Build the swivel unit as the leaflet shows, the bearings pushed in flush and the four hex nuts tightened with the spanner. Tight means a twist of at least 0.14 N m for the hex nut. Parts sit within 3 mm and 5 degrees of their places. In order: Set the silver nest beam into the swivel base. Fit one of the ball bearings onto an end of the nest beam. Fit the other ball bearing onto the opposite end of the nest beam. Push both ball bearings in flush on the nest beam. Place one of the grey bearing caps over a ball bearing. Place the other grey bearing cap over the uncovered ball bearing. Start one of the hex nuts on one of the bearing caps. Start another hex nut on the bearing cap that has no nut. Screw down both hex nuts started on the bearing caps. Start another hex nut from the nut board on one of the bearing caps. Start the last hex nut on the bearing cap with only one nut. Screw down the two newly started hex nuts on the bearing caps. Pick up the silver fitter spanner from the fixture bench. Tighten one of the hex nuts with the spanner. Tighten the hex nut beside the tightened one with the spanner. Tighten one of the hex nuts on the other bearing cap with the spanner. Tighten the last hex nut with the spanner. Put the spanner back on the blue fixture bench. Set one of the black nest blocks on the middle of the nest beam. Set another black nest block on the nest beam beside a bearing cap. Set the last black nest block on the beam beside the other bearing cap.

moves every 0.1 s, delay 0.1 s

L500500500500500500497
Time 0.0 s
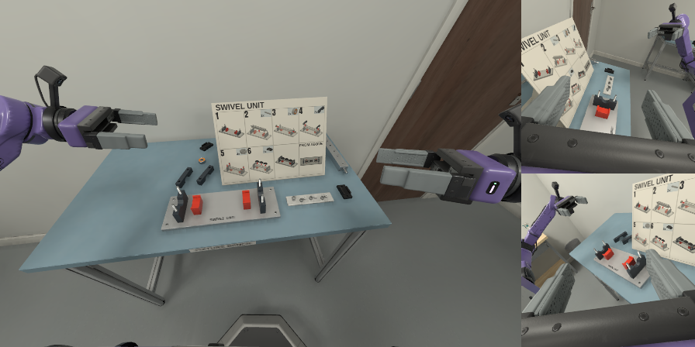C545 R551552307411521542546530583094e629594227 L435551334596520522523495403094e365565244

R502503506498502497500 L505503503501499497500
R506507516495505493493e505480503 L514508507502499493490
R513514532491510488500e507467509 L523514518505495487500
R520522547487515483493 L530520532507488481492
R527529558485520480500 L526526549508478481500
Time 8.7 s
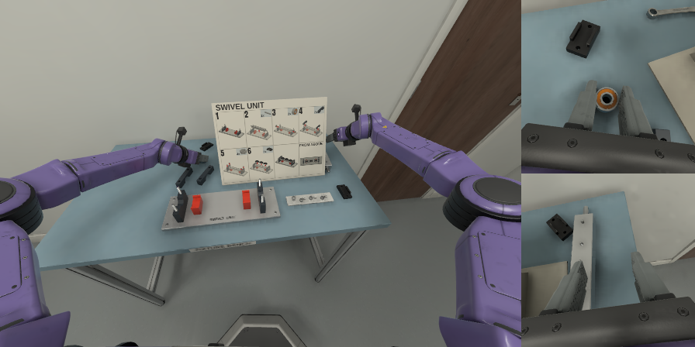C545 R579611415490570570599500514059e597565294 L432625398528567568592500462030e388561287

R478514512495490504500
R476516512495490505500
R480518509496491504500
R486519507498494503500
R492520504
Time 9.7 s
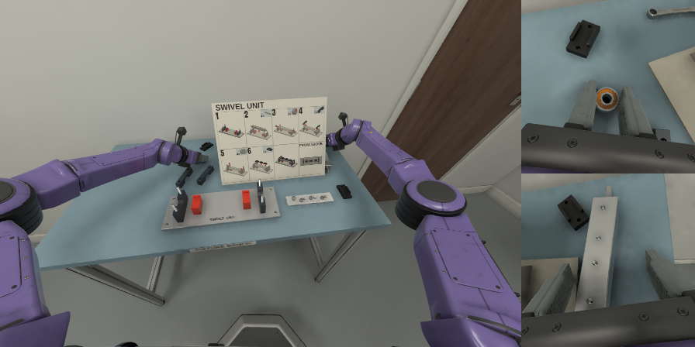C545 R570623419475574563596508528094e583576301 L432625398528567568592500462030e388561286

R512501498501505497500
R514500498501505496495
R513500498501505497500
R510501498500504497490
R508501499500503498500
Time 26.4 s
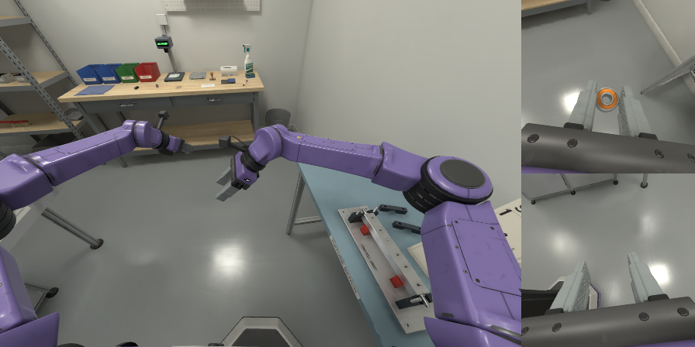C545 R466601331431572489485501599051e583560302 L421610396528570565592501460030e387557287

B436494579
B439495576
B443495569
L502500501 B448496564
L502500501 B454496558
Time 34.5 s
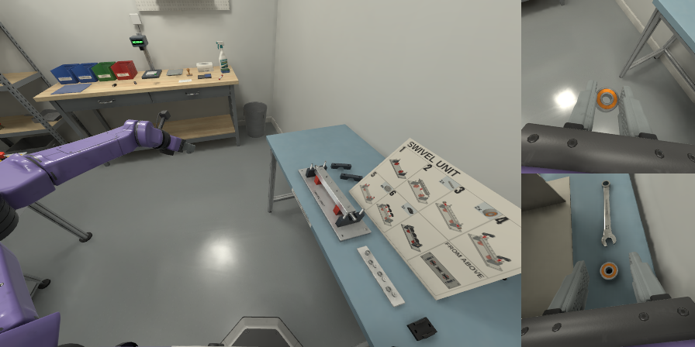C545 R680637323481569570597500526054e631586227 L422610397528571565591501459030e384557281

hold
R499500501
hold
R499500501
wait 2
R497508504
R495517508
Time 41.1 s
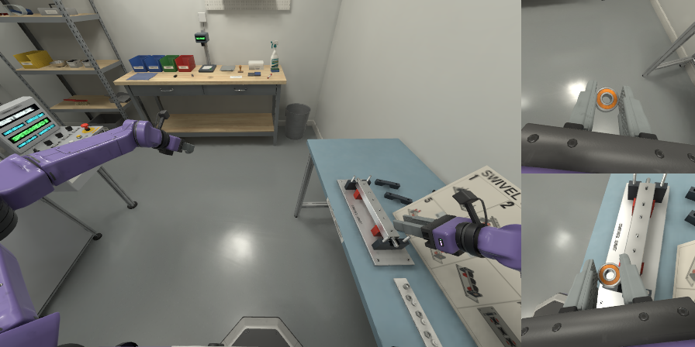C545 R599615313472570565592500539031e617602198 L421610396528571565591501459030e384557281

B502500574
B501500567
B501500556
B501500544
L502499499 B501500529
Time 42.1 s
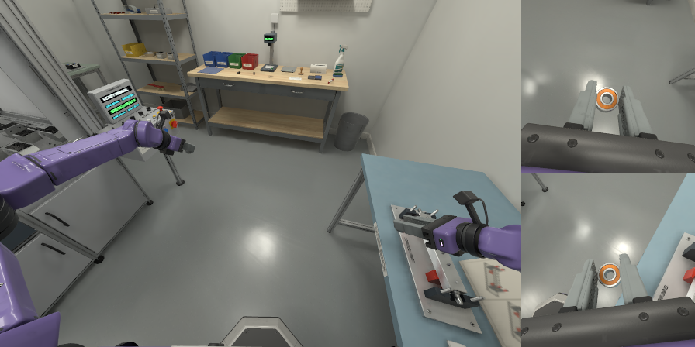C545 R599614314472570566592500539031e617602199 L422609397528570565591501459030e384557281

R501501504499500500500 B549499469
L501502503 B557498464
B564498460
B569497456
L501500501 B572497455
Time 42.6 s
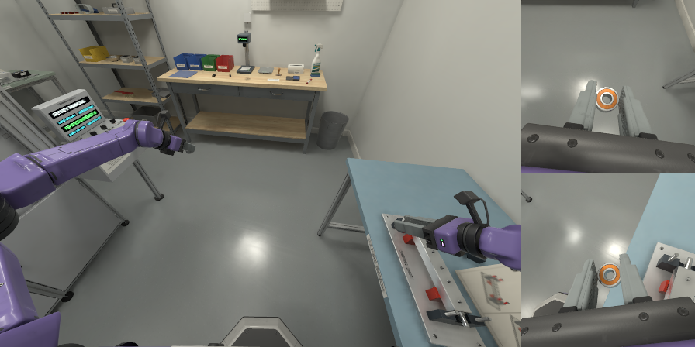C545 R599614313472571565592500539031e617602196 L422610397529570565591501459030e384557276

B572497454
B571497456
B567497457
B561498461
B553498467
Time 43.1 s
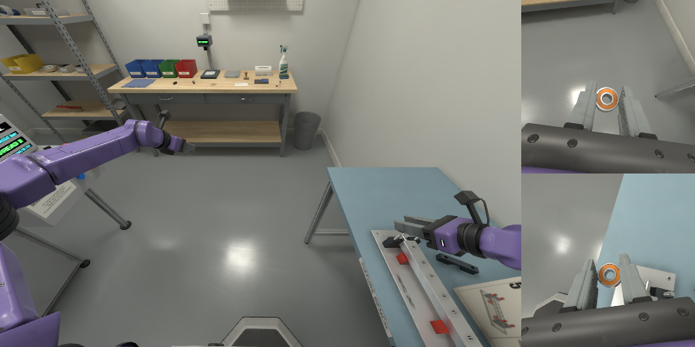C545 R599615313472571565592500539031e617602196 L422610397528571565591501459030e384557276

B544499473
B533499479
B521499487
R499499497 L498497496 B509500493
B502500495
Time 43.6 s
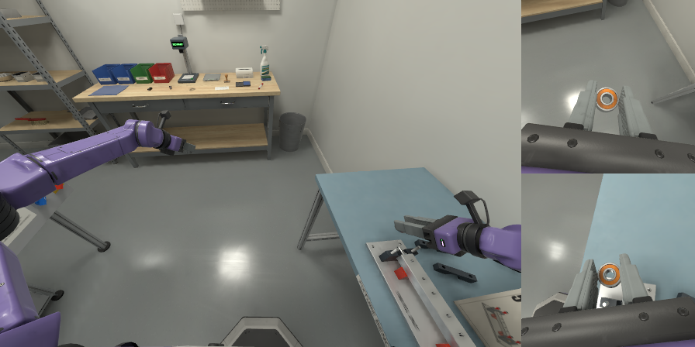C545 R599615313472571565592500539031e617602196 L422611396528571565591501459030e384557279

B499500490
B500500480
L502501502 B500500471
B500500464
L503500501 B500500458
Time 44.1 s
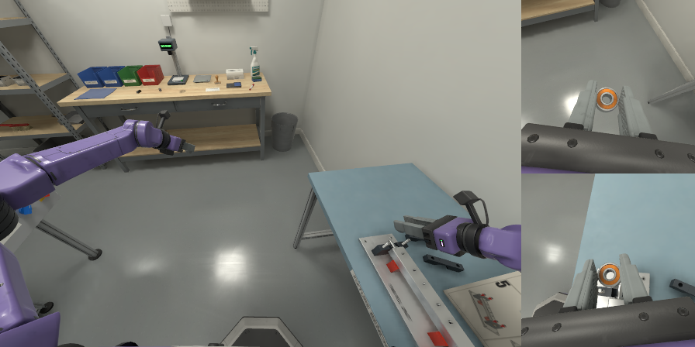C545 R599615313472571565592500539031e617602199 L422610397529571565591501459030e383557279

R501499498 B500500451
B500500444
B500500437
L501500501 B500500432
B500500427
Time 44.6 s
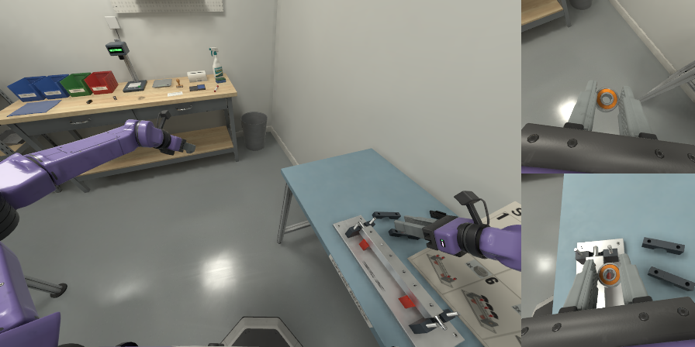C545 R599615313472571565592500539031e617602200 L422610397528571565591501459030e383557278

R501500499 B500500423
B500500418
B500500415
L501499500 B500499412
B500499411
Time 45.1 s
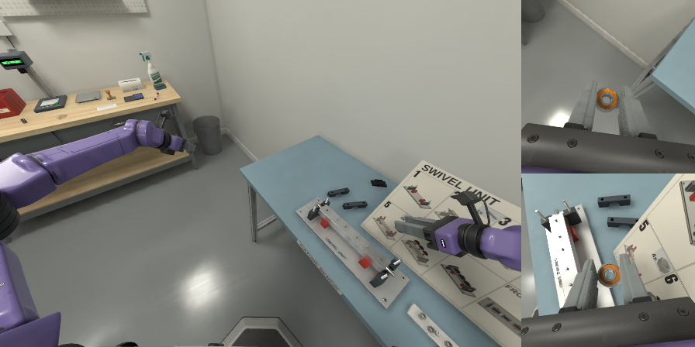C545 R599615313472571565592500539031e617602201 L422610397528571565591501459030e383557278

B499499409
B499499409
B500499409
R500499499 B500499410
B500499412
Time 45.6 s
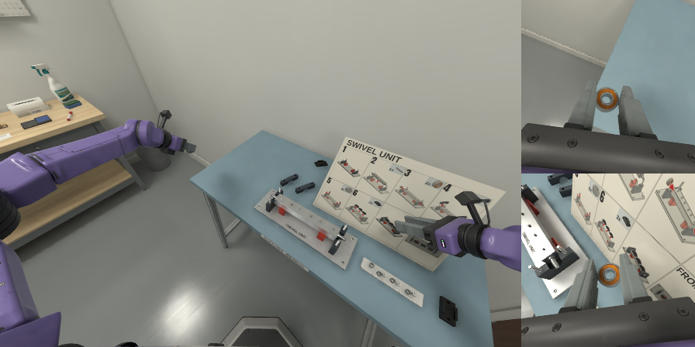C545 R599615313472571565592500539031e617602201 L422610397528571565591501459030e383557278

B500499414
B500499417
B499499421
L499500499 B499499426
B500499430
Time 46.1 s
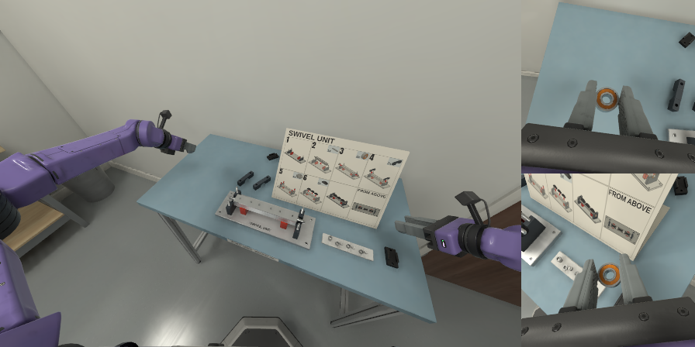C545 R599615313472571565592500539031e617602200 L422610397528571565591501459030e383557279

R499500500 B500499436
B499499443
L499500500 B499499450
B500499456
R499499500 L499499499 B500499463
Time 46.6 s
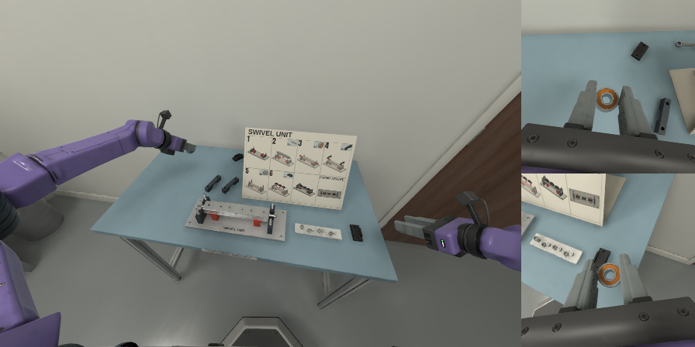C545 R599615313472571565592500539031e617602197 L422610397528571565591501459030e384557281

L499500500 B499499471
B499499479
L498499499 B500499486
R499499500 L498499498
L498500499
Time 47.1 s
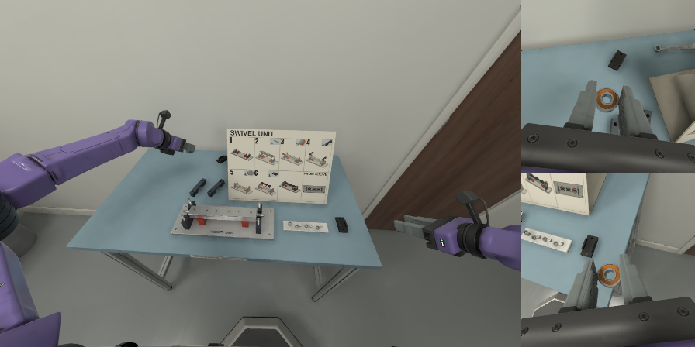C545 R599615313472571565592500539031e617602198 L422610397528571565591501459030e384557281

R499500501
hold
hold
hold
hold
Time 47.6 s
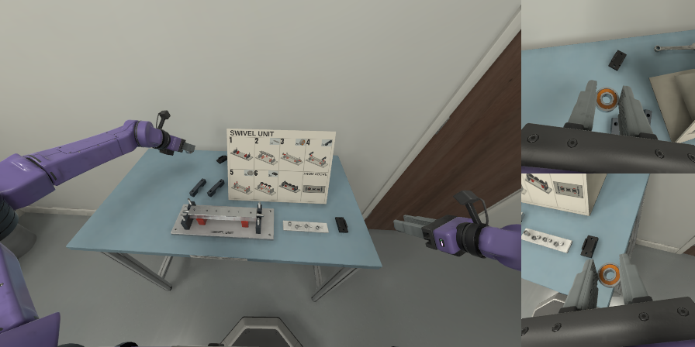C545 R599615313472571565592500539031e617602198 L421610397528571565591501459030e384557281

R490500503495502503500 L496506489496494491500 B500500500
R477501507488504506500 L491513477490488482500
R459499514480509513500 L485522461482479469500
R445497519474514518500 L480528450475473461500
R435495522470521523500 L478533442469469456500
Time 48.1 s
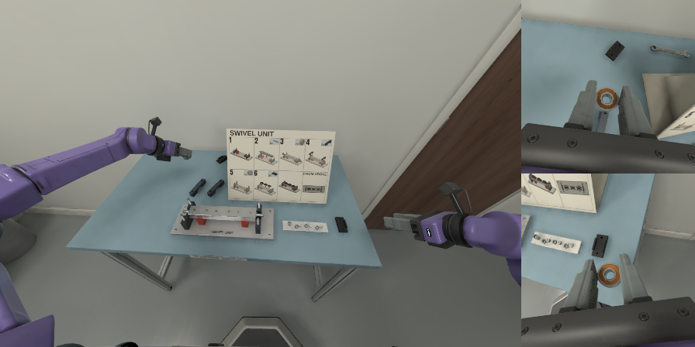C545 R590615316469577556594514532031e622598204 L418614389534571561594476475030e380559277

R430496522467526526500 L478535438465467456500
R428500521466531527500 L478535437461467457500
R428505520464535528500 L479535436457467459500
R429512519462538527500 L481535436454467462500
R430518518461541527500 L484534436452468466500
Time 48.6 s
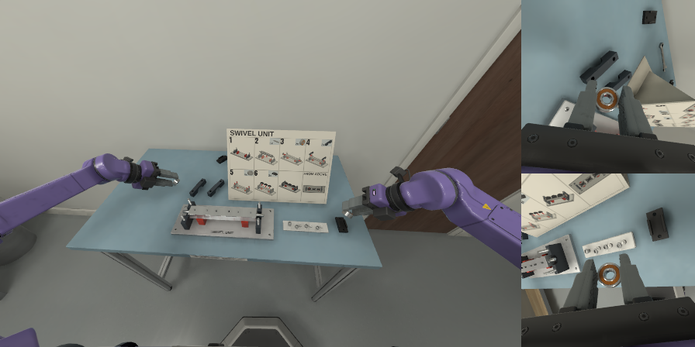C545 R561615325457585531583551478031e632578235 L410629363554571545558430541030e368568260

R431525516459542525500e480463568 L491533438450469470500
R433531514458543524500e476478564 L500530442452472474500
R434539511457542522500 L513521456463480482500
R437545509458541520500 L522513472477489490500
R441548506461537517500 L520505487490496496500
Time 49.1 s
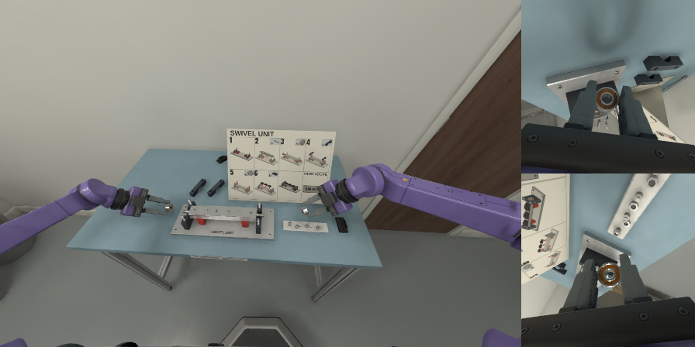C545 R533627331441580511533536412031e624563264 L409641340568570524508461592030e365574249

R446544505466532514500
R454532503477522510500
R462518502487512506500
R476507501
R488502501499502501500
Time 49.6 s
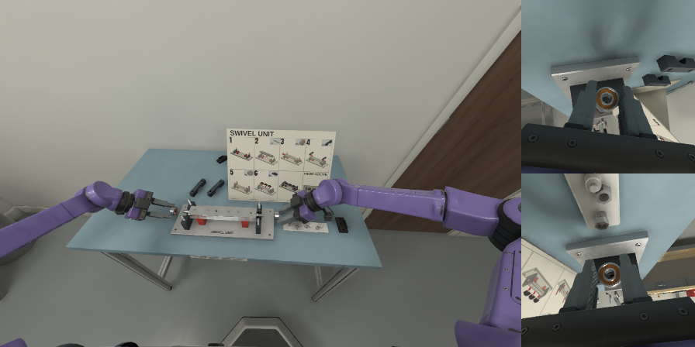C545 R513642332432573503496500400031e611567282 L413642338569569522505466594030e365574248

hold
hold
hold
hold
hold
hold
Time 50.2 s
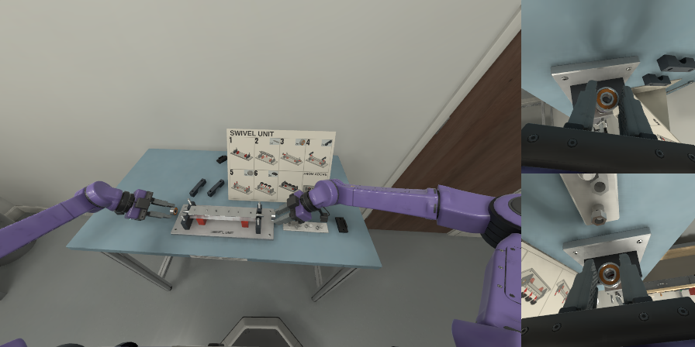C545 R511642332432573503495500400031e609567284 L413642338569569522505466594030e365574248

L500500501
hold
hold
hold
hold
R495499500 L506500499
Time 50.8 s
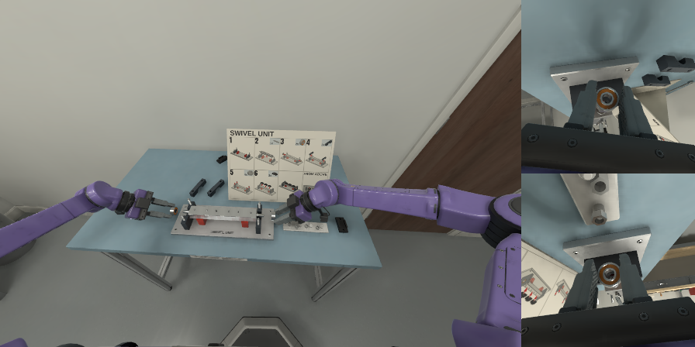C545 R511642332432573503495500400031e609567284 L413642339569569522505466594030e365574249

R490499500 L511499498
R485499500 L516499498
R484499500 L516498498
R485499500 L515498498
R487500501 L513498498500500499500
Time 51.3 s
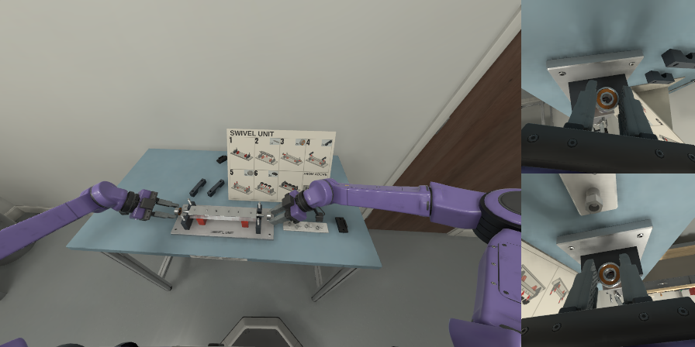C545 R506642332432573503495500400031e607567287 L417642338569569522505466594030e365574249

R489500501 L511499499
R491500501 L510499499
R491500500 L510500499
R491500500 L509500499
hold
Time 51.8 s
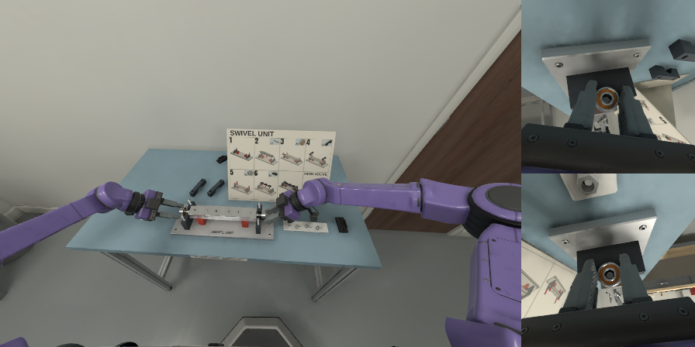C545 R502642333432573503495500400031e603566289 L422641338569569522505466594030e365574249

R496500500
hold
L501500500
hold
hold
R498500500 L503500500
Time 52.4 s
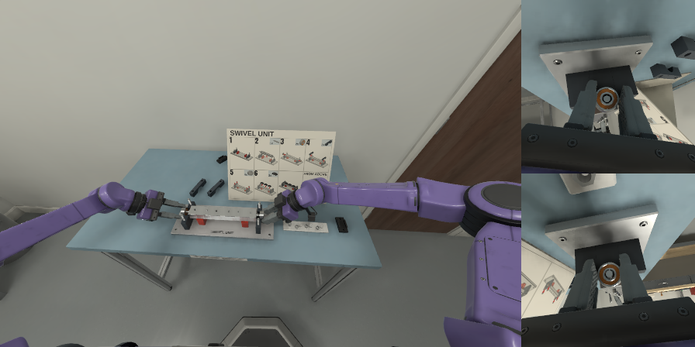C545 R501642333432573503495500400031e602566290 L423641338569569522505466594030e365573250

R496500500 L505500500
hold
R497500500500500500510 L502500500500500500510
hold
L502501499499500500500
